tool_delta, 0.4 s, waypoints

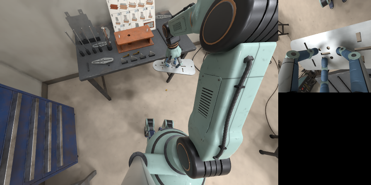R 251 545 430, 35 92 -17, -52 34 78, 35, tips 0 -27 143, 29 22 149, -12 7 140. Base. Camera 1428, 0 93 37, 100 0 0

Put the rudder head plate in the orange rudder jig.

R488476436501499500485t500501500i477481485m500500500
